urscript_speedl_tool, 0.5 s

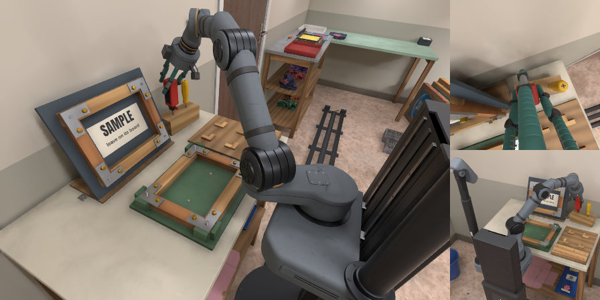R -204 397 902, -46 83 30, 12 -28 95, 49. Base. Camera 582, 4 62 79, 100 -7 0

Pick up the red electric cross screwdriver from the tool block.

speedl(in_tool([0.045, 0.026, -0.080, 0.00, 0.00, 0.00]), a=5)
rq_move(176)
set_base([0.000, 0.000, 0.000])
